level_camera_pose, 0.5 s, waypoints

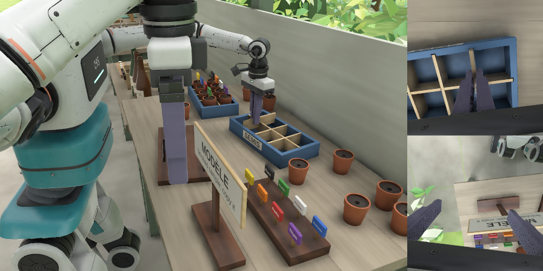R -43 239 396, 0 100 0, -8 0 100, 128. L 177 500 1009, 1 100 0, -46 0 89, 5. Base. Camera 563, -1 49 87, 100 2 0
R489560349500600500492500600128 L544625502501600500454500589005 B500500500

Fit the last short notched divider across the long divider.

L544629502501600500454500589000
